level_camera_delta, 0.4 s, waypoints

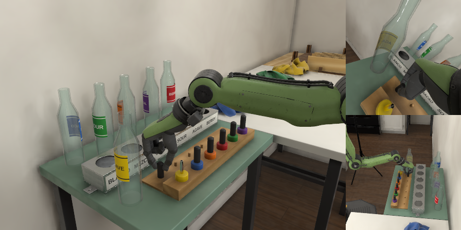R -36 377 603, 0 100 0, -94 0 33, 3, tips 15 33 124, 16 58 125, 7 44 68, -10 41 59. Base. Camera 1237, 0 38 92, 100 1 0

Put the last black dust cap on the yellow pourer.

R500465500500500500498t502511497i502489496m500500497r500501498 B500500500
